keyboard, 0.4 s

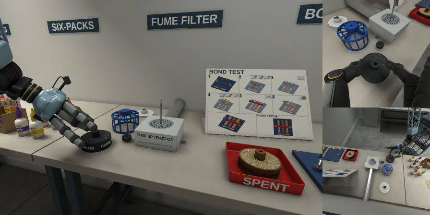R -262 241 560, 70 65 31, 42 -2 -91, 49, tips 0 -37 175, 30 125 157, 0 35 178, -30 125 157. Camera 334, 0 31 95, 100 0 0

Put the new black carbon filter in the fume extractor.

> d8 f31 w4 x19 thumb 0 11 0 middle 0 -11 0
